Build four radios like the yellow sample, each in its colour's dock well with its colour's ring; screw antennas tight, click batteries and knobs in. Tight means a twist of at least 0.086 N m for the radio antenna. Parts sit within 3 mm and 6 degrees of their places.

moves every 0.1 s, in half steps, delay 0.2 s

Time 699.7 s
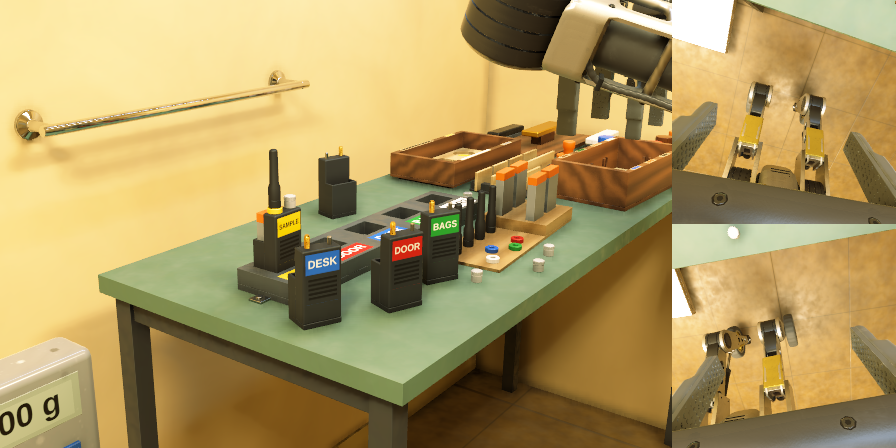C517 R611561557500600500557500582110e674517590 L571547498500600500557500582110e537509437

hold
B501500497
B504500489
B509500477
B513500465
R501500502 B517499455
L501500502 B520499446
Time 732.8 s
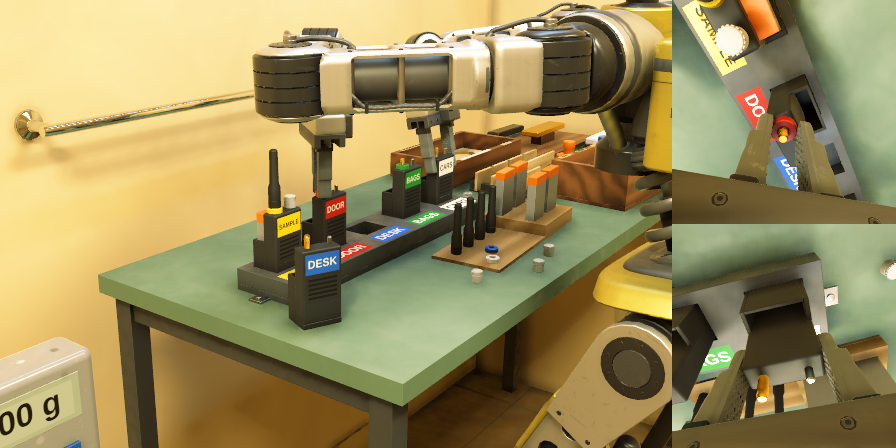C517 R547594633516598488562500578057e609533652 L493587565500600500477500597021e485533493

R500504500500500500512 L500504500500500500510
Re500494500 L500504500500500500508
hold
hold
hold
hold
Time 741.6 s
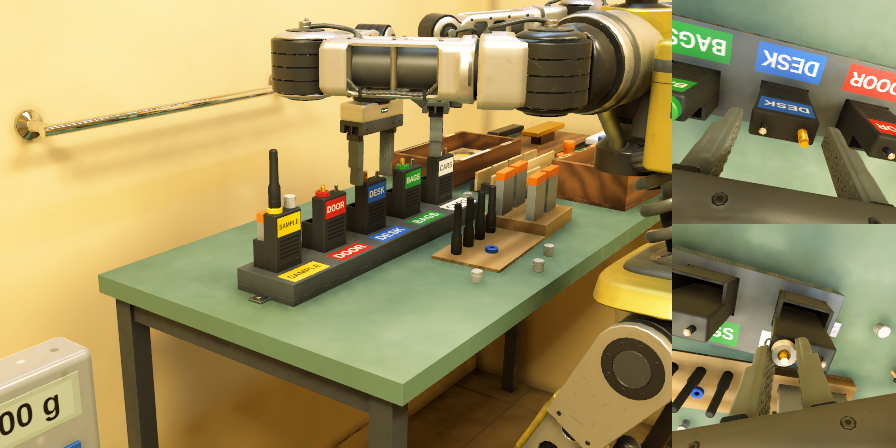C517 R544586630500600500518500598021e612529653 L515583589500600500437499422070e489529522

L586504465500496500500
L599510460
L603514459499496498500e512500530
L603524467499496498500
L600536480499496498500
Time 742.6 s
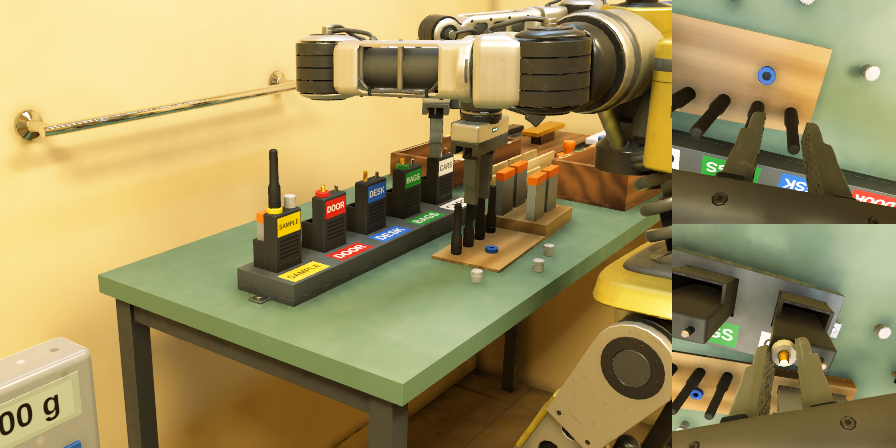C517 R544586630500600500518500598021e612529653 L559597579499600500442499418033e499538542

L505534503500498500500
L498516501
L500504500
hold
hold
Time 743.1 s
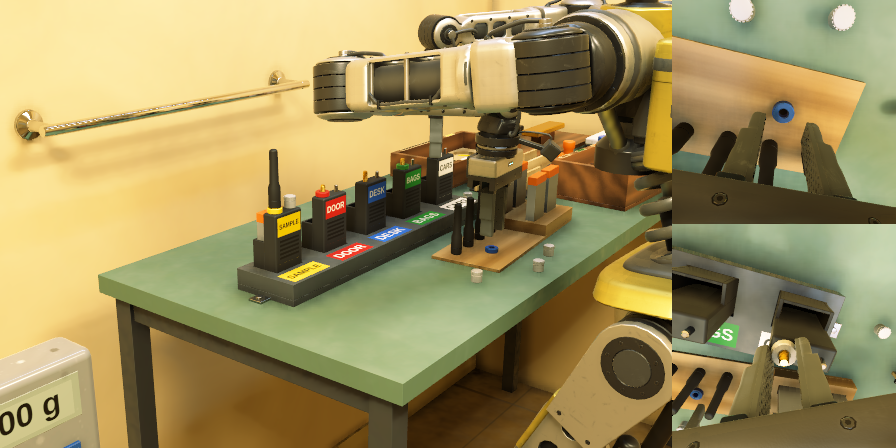C517 R544586630500600500518500598021e612529653 L562607581500600500444499417033e501543544

L500506500
L500514500
L502526499
L502534499501502498500
L501530502
L498520501500500500500
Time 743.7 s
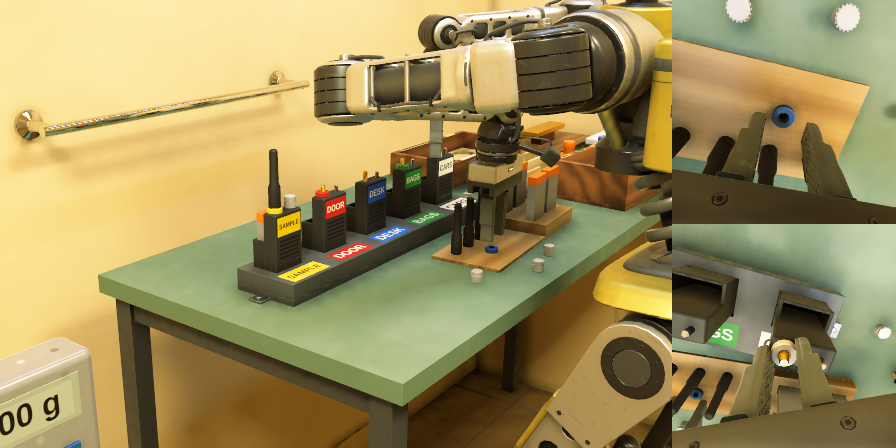C517 R544586630500600500518500598021e612529653 L563612580500600500443500418033e502546544

L500510500
L502504499500500500467
L500500500
hold
hold
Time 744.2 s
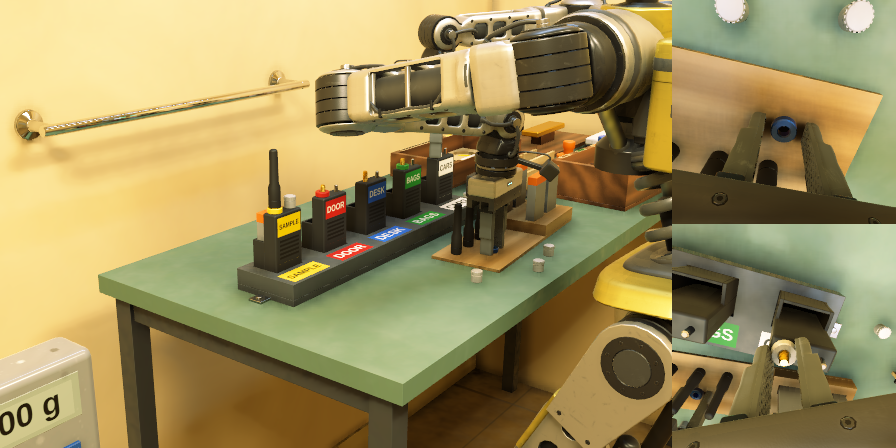C517 R544586630500600500518500598021e612529653 L563615581500600500443500418020e502548543

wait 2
L500498500
L500488500
L500474500500502500500
L500450500500506500500
R500504500500500500510 L496428501500512500500
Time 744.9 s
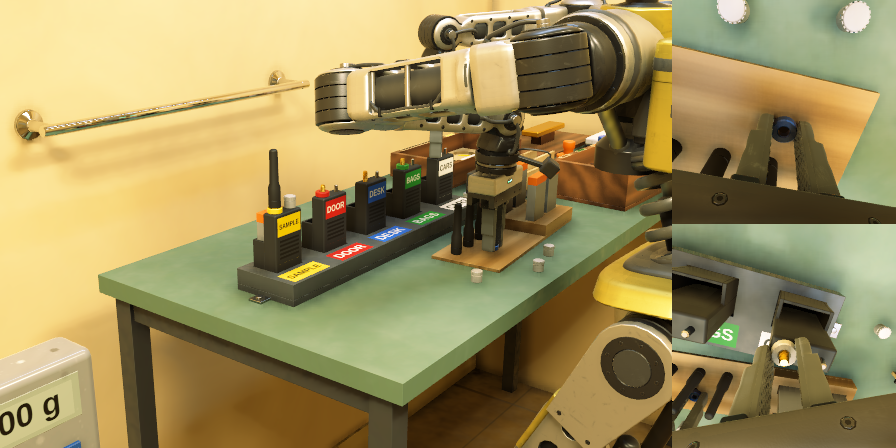C517 R544586630500600500518500598021e612529653 L563611580500600500442500418020e501546543

R500504500500500500508 L476414504500522500500
R500500500 L454410508498528501500
R500488500 L430420508498530501500
R501474498 L412432511500528500500
R508456483500496500500 L400444512500528500500
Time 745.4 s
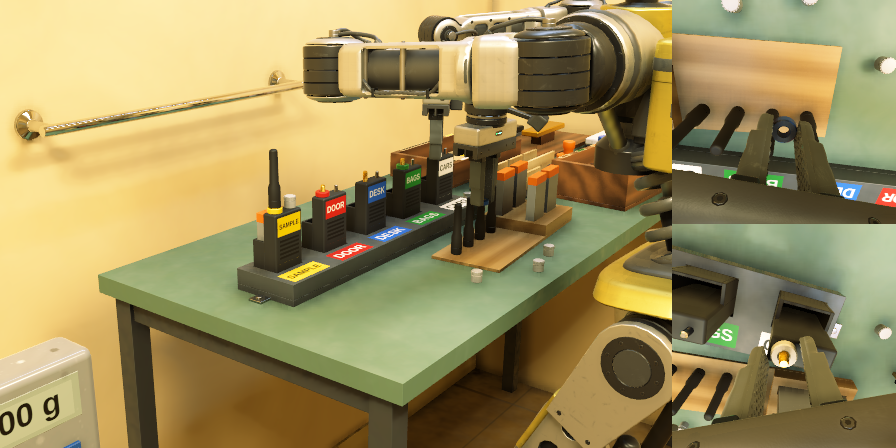C517 R544585630500600500518500598029e612528653 L551589582500600500426500433020e496533538

R516448467500490500503 L394456513500530500500
R527466445500482500500 L390468512500532500500
R535496427500476500500 L390476512500532500500e484484453
R542528415500472500500 L400486512501528502500
R543550410499472498500e485516498 L416494510501524502500
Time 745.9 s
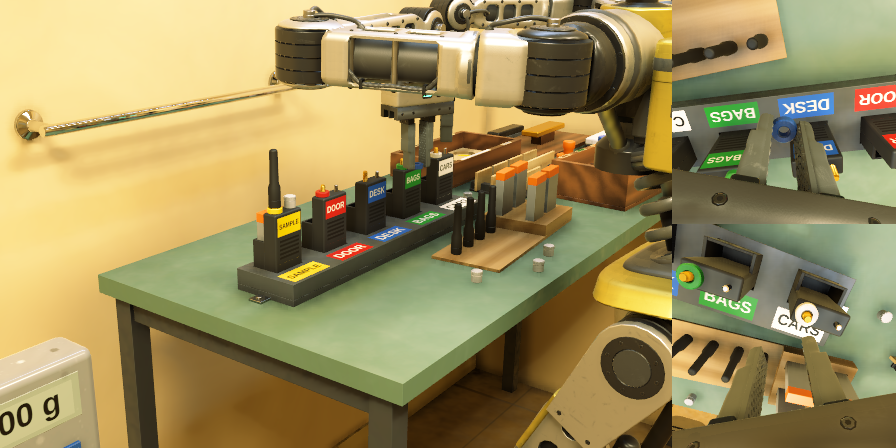C517 R551578616499600500503500600032e613525653 L522579585501600500410501456020e489527522

R540556417499474498500e481518497 L440498507501518502500
R533550429500476500500 L462500504500512500500
R523536453498484501500 L482500503
R513522472498490501500
R507510486 L501500502501500502500
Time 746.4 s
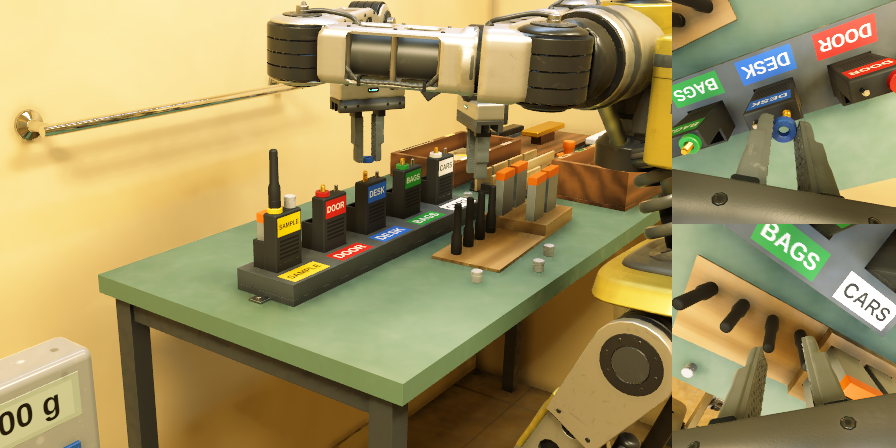C517 R559590599500600500483500599032e608529652 L510578587501600500406501467020e488526518

L502500499
hold
L500500500
L500502500
L500510500
L501522498
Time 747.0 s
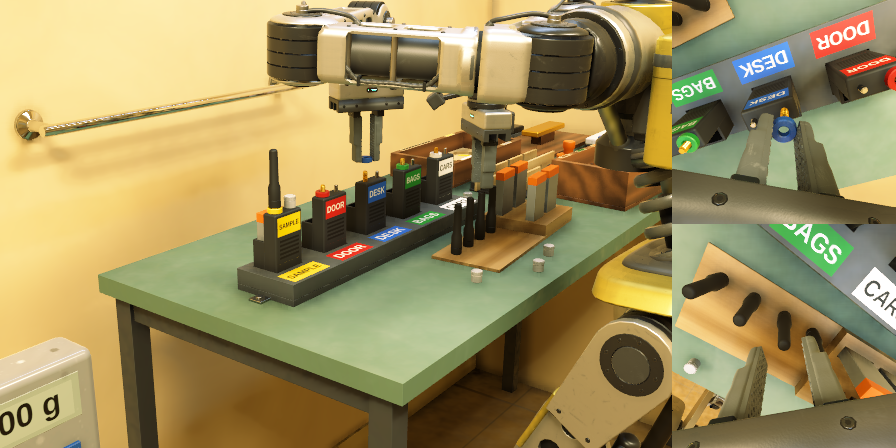C517 R560591597499600499481500598032e608530652 L511578587500600500406500467020e488526518

L501528498
L500530500
L500528500
L500526500
L500516500
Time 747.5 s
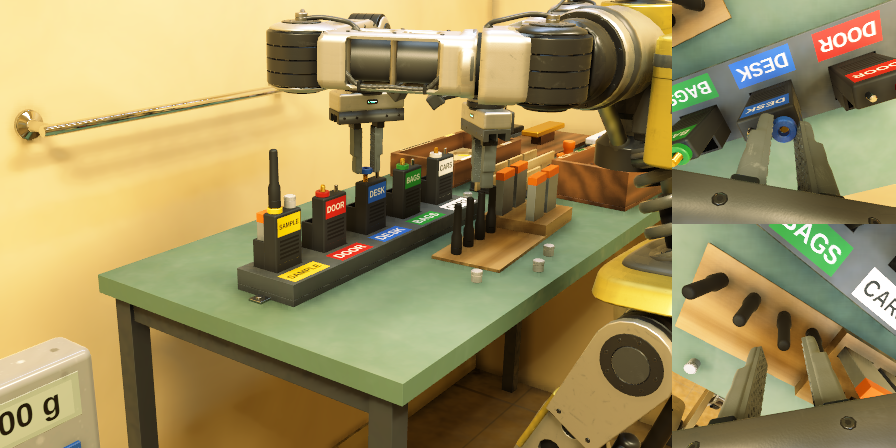C517 R560591597499600499481500598032e608530652 L511585586500600500406500467020e487530518

hold
hold
R500510500
R500524500501500498500
R498544501
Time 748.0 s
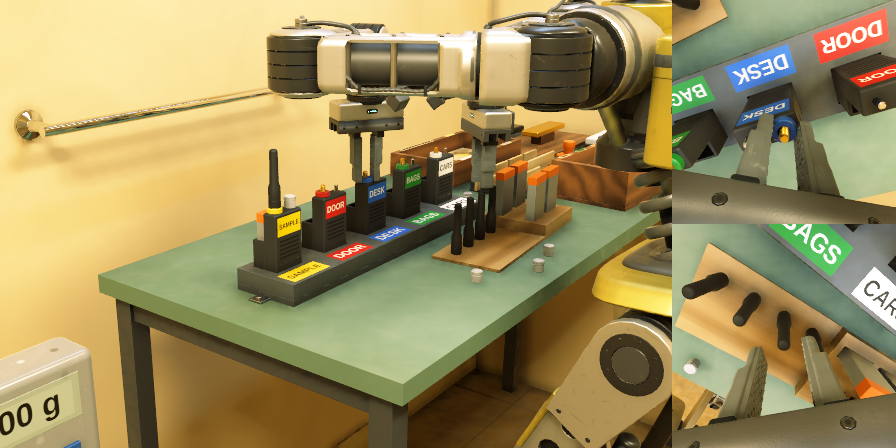C517 R560592597499600499482500598032e608531652 L511587586500600500406500467020e487530518

R498562501
R501570502
R501566502
R500550500
R500532500
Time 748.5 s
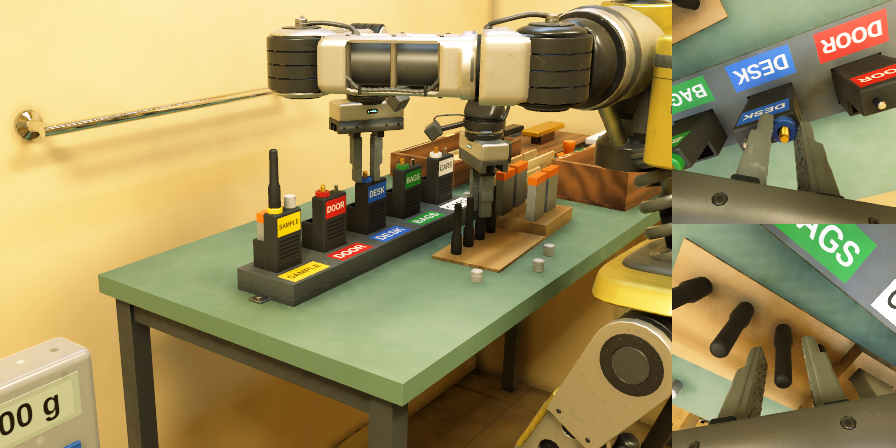C517 R560607597501600500482500598032e607539651 L511587586500600500406500467020e487530518

R500516500
R500506500500500500468
hold
hold
hold
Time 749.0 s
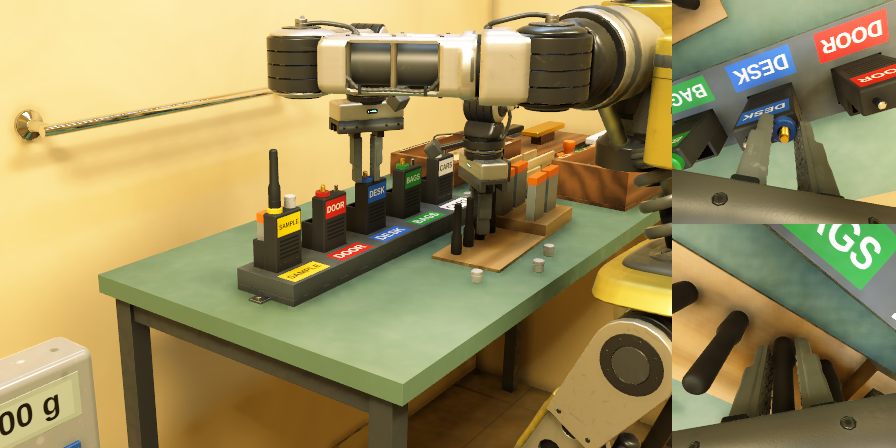C517 R560612597501600500482500598016e606542650 L511587586500600500406500467020e487530518

L500504500500500500510
L500504500500500500509
hold
L500502500
R500498500 L500500500
R500488500 L500490500
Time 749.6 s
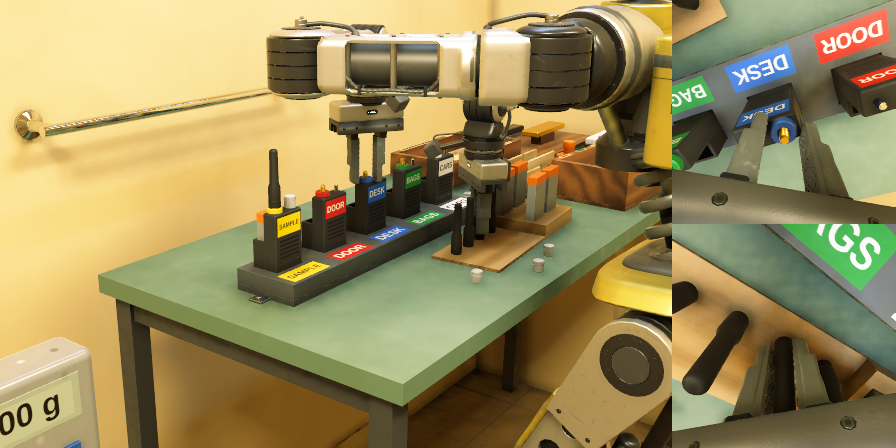C517 R560612597501600500482500598016e606542650 L511587586500600500406500467029e487530518

R500476500 L502478499500498500500
R499458502 L508462500500490500500
R496440509 L520452497500480500500
R487428528500504500500 L541452491500462500500
R476424550500508500500 L561462486500444500503
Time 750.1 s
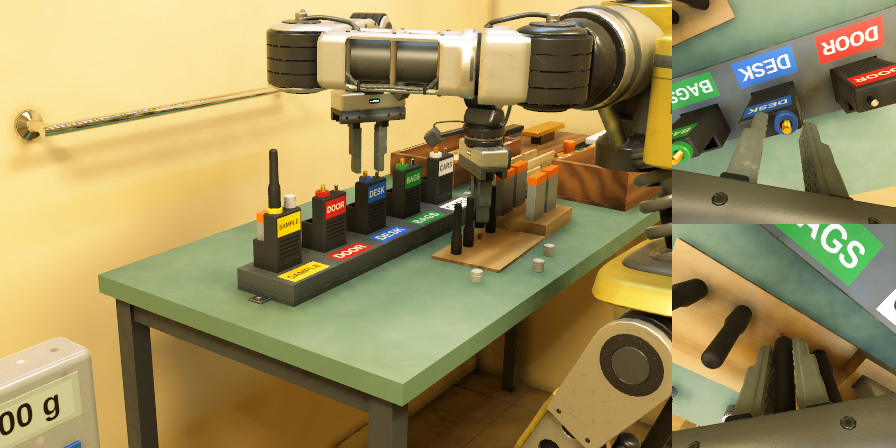C517 R560603598500600500482500598016e607537651 L513580586500600500408500460029e488527518

R469424564500510500500 L569494486500434500500
R465424571500510500500 L573526487499430498500
R463428574500510500500 L581550485499422498500
R463434574500510500500 L587556484500416500500e512516536
R467454571500508500500 L580552483500422500500
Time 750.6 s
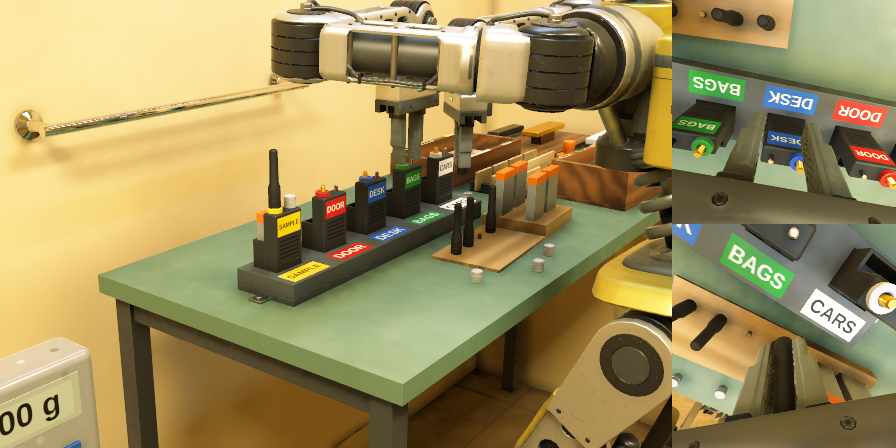C517 R550581617500600500491500600016e612526653 L534582582500600500455500411032e489527524

R470474566500508500500 L567542487499434498500
R476490550 L547530490499454498500
R485498531502502499500 L530518494500472500500
R493502512 L514508496500486500500
hold
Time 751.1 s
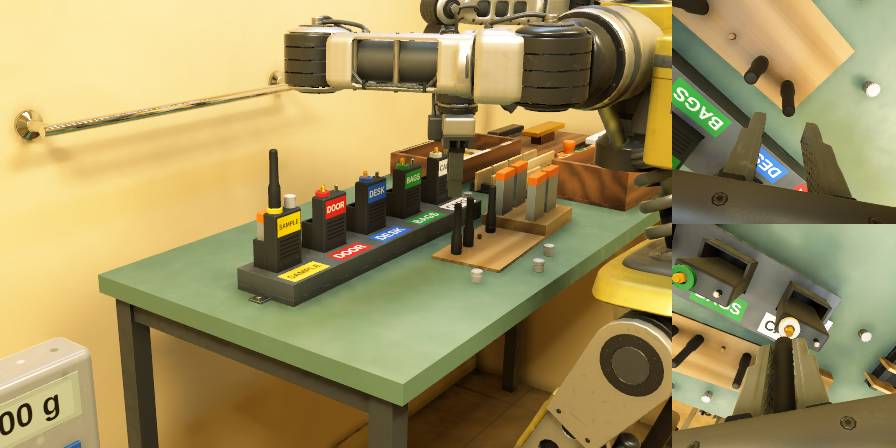C517 R544576630501600500496500600016e612524653 L547591579500600500498500400032e492531532

hold
R500500500
L500502500
L500512500
L499524498498500501500
L502544499
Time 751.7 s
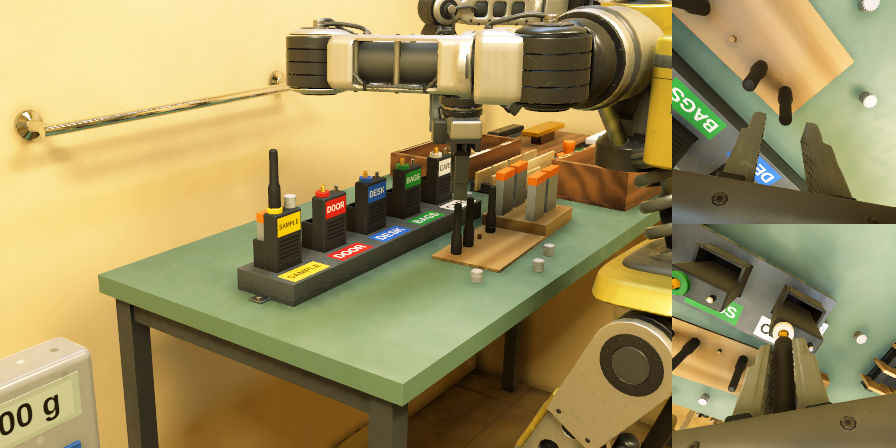C517 R544576630501600500495500600016e612524653 L548593579500600500499500400032e493532532

L502560499
L500570500
L498568499
L499552498
L500532500
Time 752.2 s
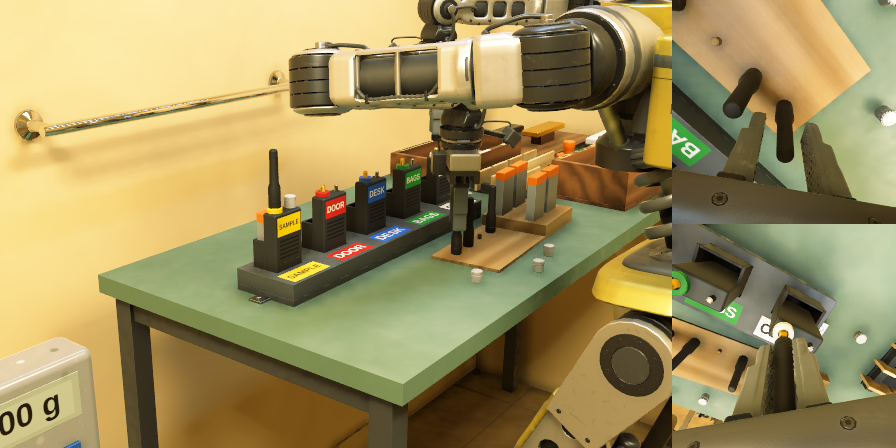C517 R544576630501600500496500600016e612524653 L548609579500600499499499400032e494541532

L500514500
L500504500500500500468
hold
L500500500
hold
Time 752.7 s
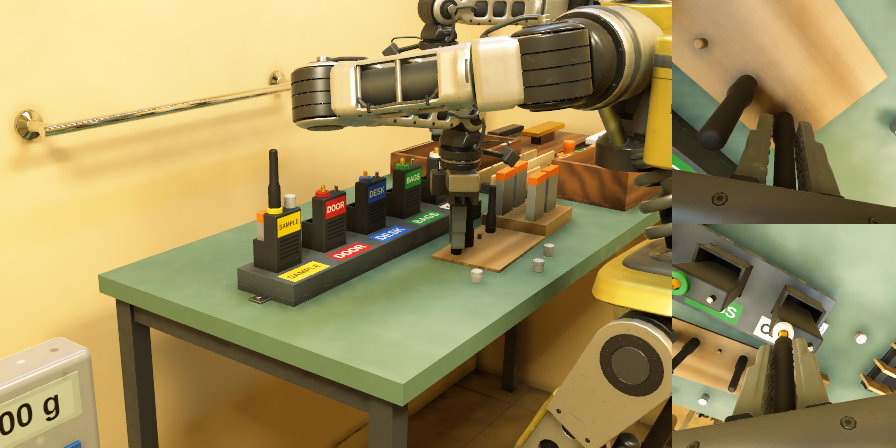C517 R544576630501600500496500600016e612524653 L548612579500600499499499400017e494543532

hold
L500490500
L500476500
L496454501500498500500
L488436503500494500500
L465426509500478500500e485450481
L441424513500460500500e481452468
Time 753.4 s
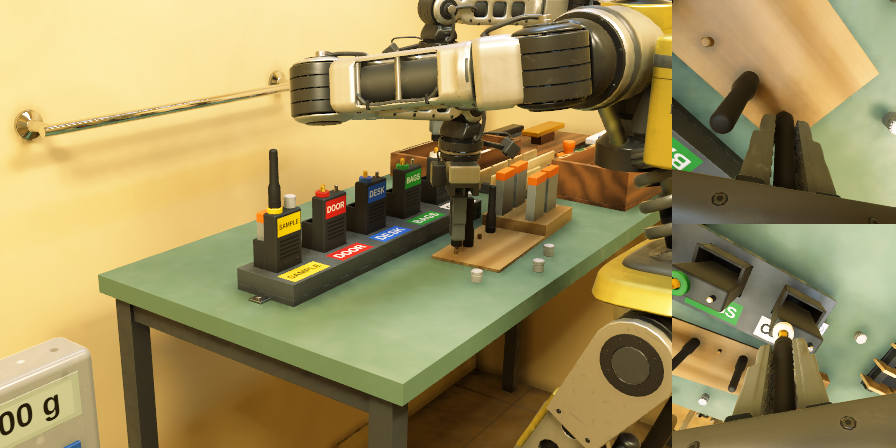C517 R544576630501600500496500600016e612524653 L547605579500600500500500400017e493539531

L425424515500448500500e482458461
Re502492499 L420426517500444500500
L418426517498444501500
L418430517499444502500
L422452516501450502500
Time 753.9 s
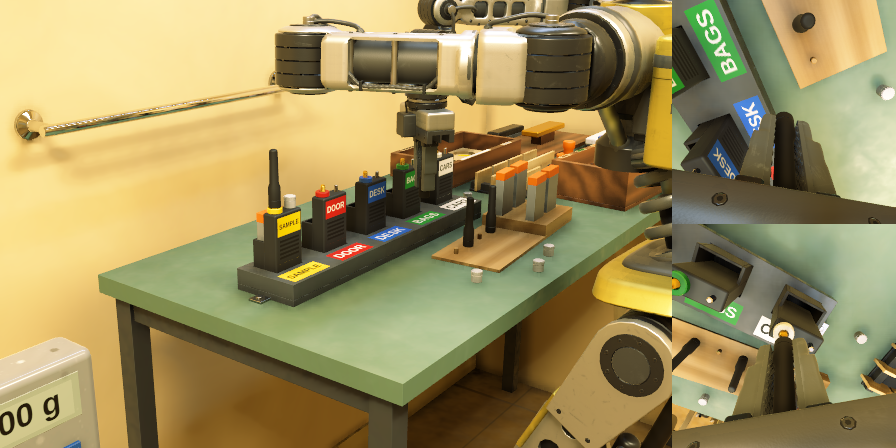C517 R544576630501600500496500600016e612523653 L527582583501600499545499411017e489527522

L427476515500458500500
L445494512500470500500
L465500509501482502500
L485500504
hold
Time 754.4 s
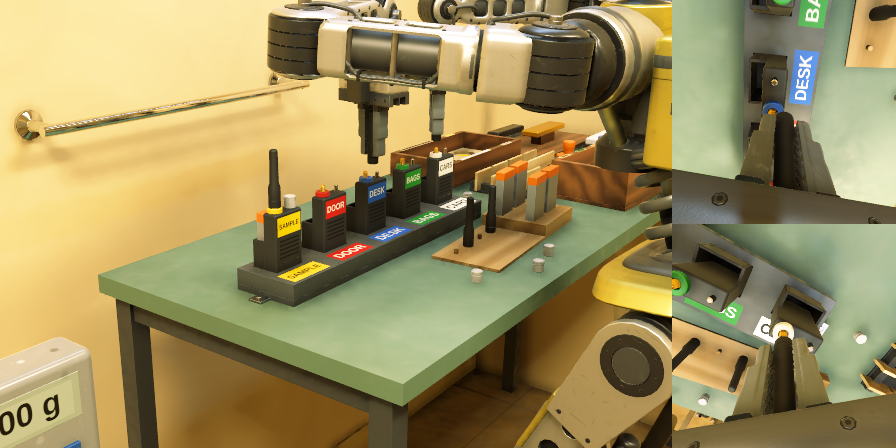C517 R544576630501600500496500600016e612523653 L512576586501600499572499431017e488524518

L500500500
hold
R500502500 L500502500
R500506500 L499508498
R499514498 L499514498
R499518498 L499518498
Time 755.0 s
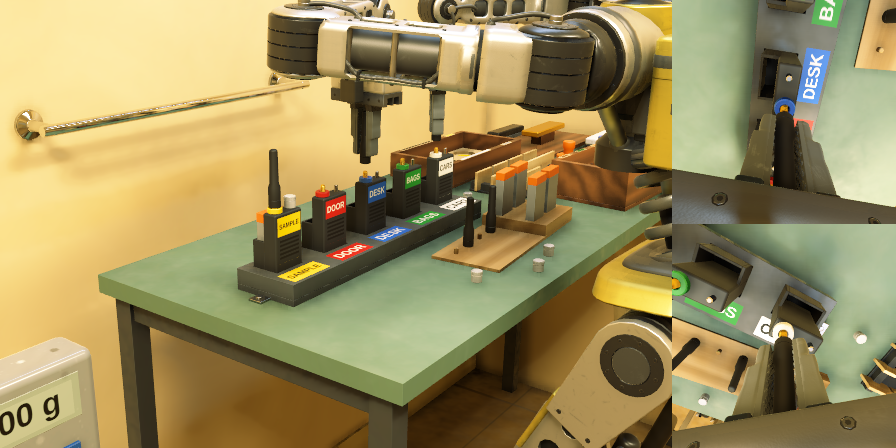C517 R544576630501600500496500600016e612523653 L510576586500600499573500432017e488524518

R500518500 L499520498
R500516500 L499518498
R500514500500504500500 L500512500502504499500
R500508500500524500500 L498506501501524498500
R500504500500550500500 L498504501500548500500
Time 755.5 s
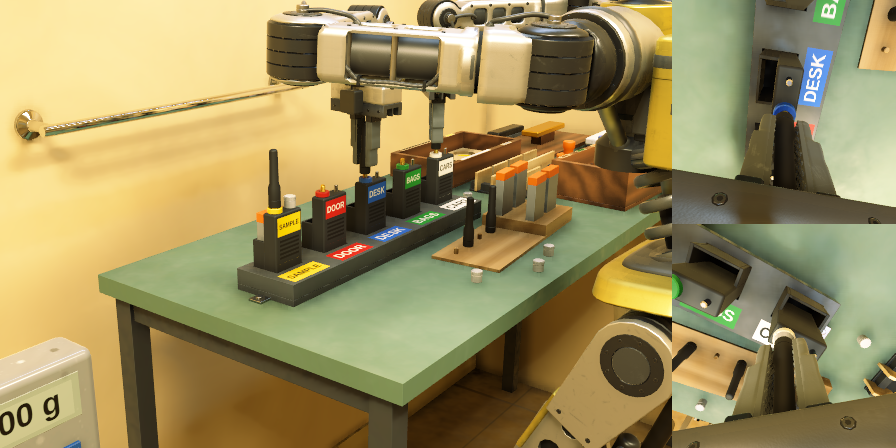C517 R544581630501600500497500600016e612525653 L510581586500600500572500431017e487526518

R500504500500582500500 L499504502500580500500
R500504500500606500500 L501504502500604500500
R500504500500616500500 L500504500500614500500
R500504500500618500500 L500504500500618500500
R500504500498618501500 L500504500499618498500e499498498
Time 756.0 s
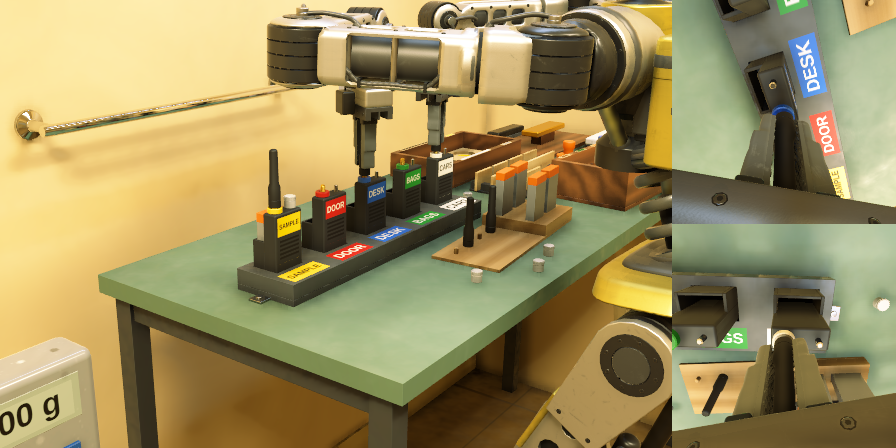C517 R544581630500600500567500574016e612525653 L510581586500600500505500400017e487527518

R500504500500618500500 L500504500499618498500
R500504500500618500500e504492501 L500504500499618498500
R498504501500618500500 L500504500499618498500
R498504501500618500500 L502504499498618499500
R498504501500618500500 L502504499498618499500
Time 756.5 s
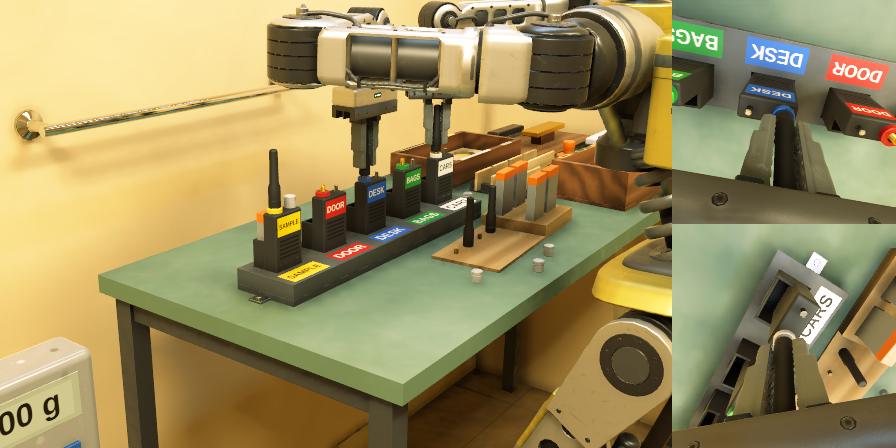C517 R544581630500600499597500476016e612524653 L510581587500600500414500449017e487527518

R501504502500620500500 L500504500498616499500
R501504502500620500500 L499504498499616498500
R499504502500618500500e502490499 L499504498500618500500
R498504501500618500500 L499504498498618501500
R498504501500618500500 L499504498498618501500e500498500
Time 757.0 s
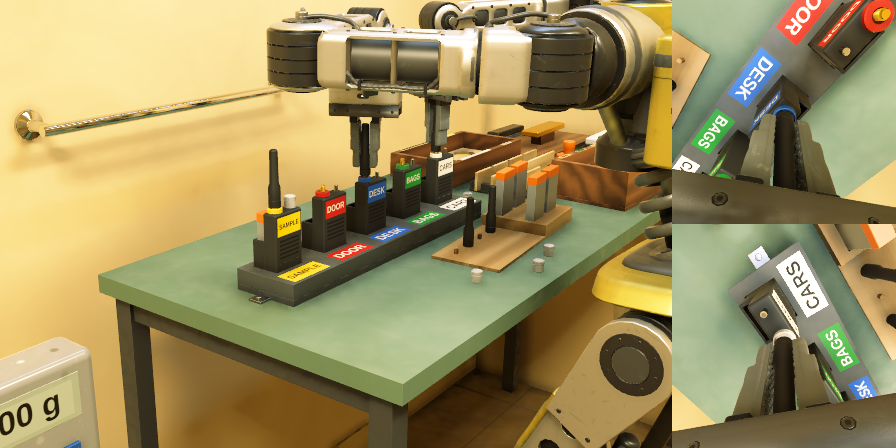C517 R544581630500600499534500406016e613523653 L510581587500600501409500541017e487529518

R499504502500618500500 L499504498498618501500
R501504502500618500500 L499504498498618501500
R501504502500620500500 L499504498498616501500
R501504502500620500500 L499504498498616501500
R501504502500618500500 L499504498498618501500
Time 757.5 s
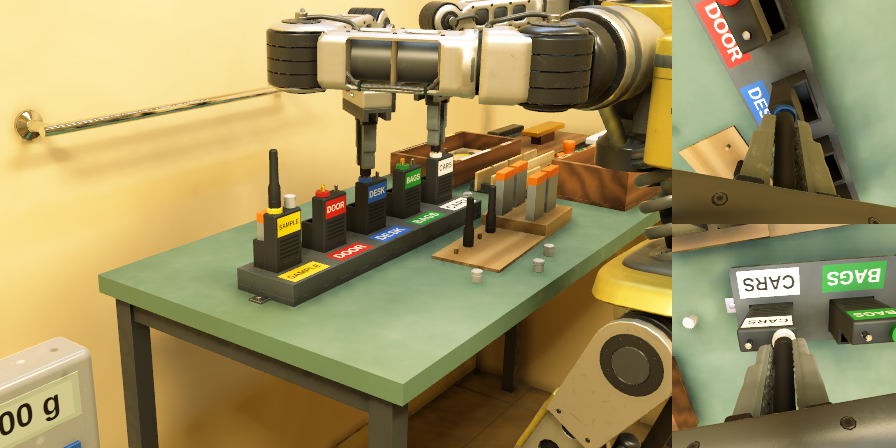C517 R544581630499600500426500433016e613522653 L511581586500600501505499600017e487529518

R499504502500618500500 L498504499498618501500
R499504502500620500500e495490497 L498504499498618501500
R501504502499620498500 L498504499500618500500
R501504502500614500500 L498504499500612500500e499498498
R500504500500594500500 L498504501498592501500
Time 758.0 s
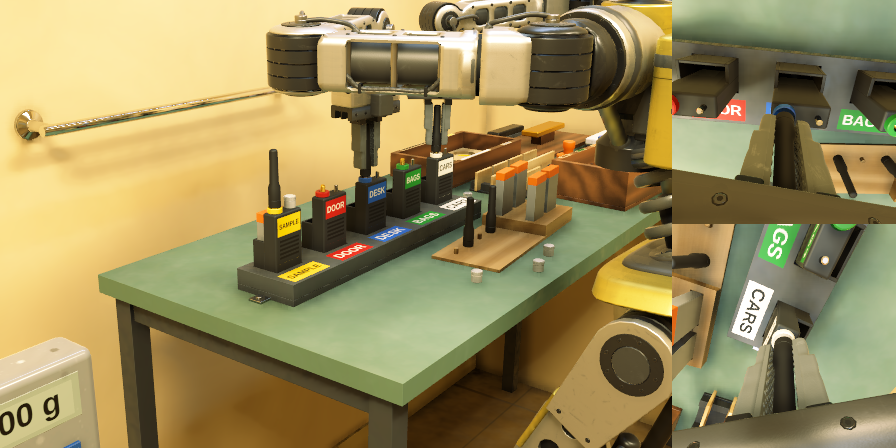C517 R544581630500600500406500535016e612520653 L510581586500600500591499542017e487529518

R501504502500568500500 L500504500498568501500
R501504502500538500500 L499504498500538500500
hold
hold
L500504500498500501500
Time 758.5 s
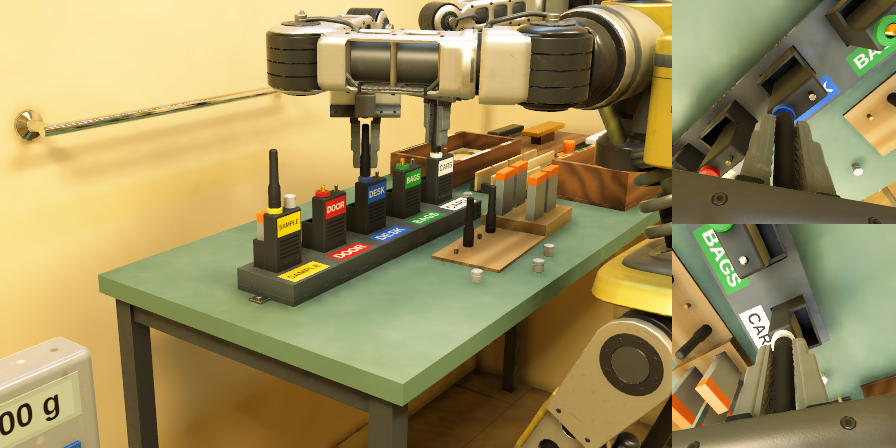C517 R544581630500600500436500577016e612519653 L510581586501600501600500492017e487529517

hold
R500504500500502500510 L498504501498500501511
hold
R500502500500500500500
R500500500
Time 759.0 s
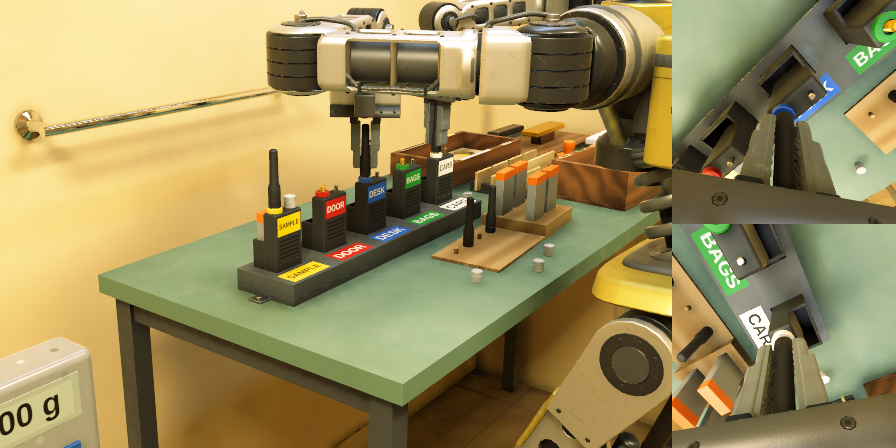C517 R544581630500600500437500578026e612520652 L510581586500600500600500491028e487529518

R500500500500496500500 L502500499500496500500
R498500501500476500500 L500500500500476500500
R500498500500450500500 L500500500500450500500
R500498500500418500500 L500498500500418500500
R501498502500394500500 L500498500500396500500
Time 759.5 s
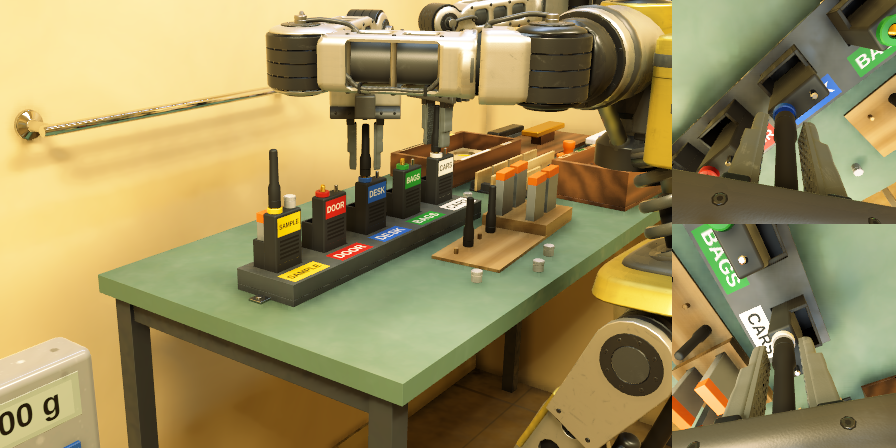C517 R544581630500600500428500569026e612520653 L510581586500600499600500504028e487529518

R501500502500386500500e502504501 L501498502500386500500e500492500
R500498500500384500500 L501498502500382500500
R500500500500382500500 L500498500500382500500
R500500500499382498500 L500502500500382500500
R500500500499382498500 L500502500500382500500
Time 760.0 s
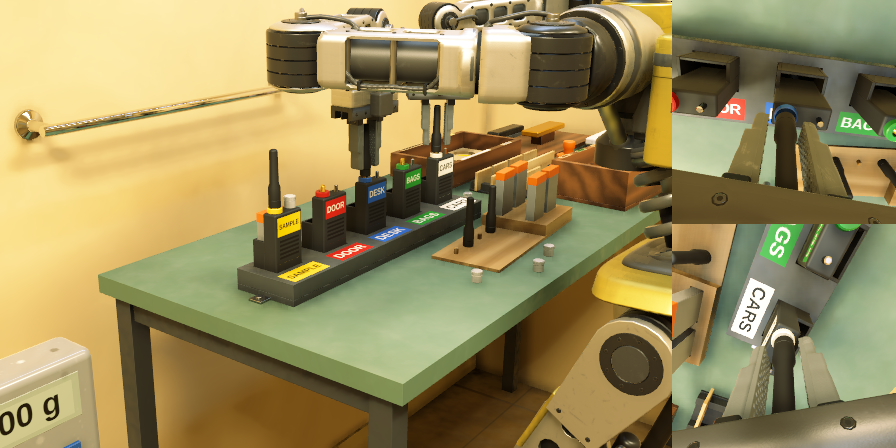C517 R544581630500600500405500467026e612521653 L510581586500600500543500591028e487528518

R499500498500382500500 L500500500500382500500
R500500500498382501500e500502500 L500500500500382500500
R500500500498382501500 L500500500500382500500
R498500501500382500500e500502500 L500500500500382500500e500492500
R500500500500382500500 L500500500500382500500
